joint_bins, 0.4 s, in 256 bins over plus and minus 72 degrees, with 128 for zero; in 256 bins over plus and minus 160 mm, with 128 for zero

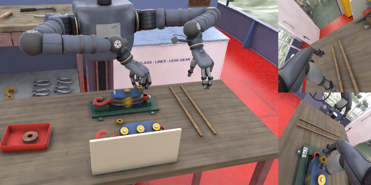R joints 100 27 -97 118 -105 53 -142, 424 53 103, 0 0 -100, 48 88 0, 18, tips 15 30 124, 24 63 125, 6 64 125, -10 43 56, -22 42 51. L joints 106 69 -98 122 65 -75 64, 511 291 143, 2 0 -100, -99 -13 -2, 96, tips 16 12 123, 24 -106 124, 7 -106 126, -10 -40 66, -21 -39 60. Torso joints 639. Base. Camera 1387 -341 734, -78 32 -54, 35 93 4

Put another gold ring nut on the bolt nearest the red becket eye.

127 128 127 128 127 128 128 9 128 128 128 128 128 128 128 128 128 128 128 128 128 128 128 128 128 128 128 128 128 128 255 128 128 128 128 128 128 128 128 128 128 128 128 128 128 128 128 128 128 128
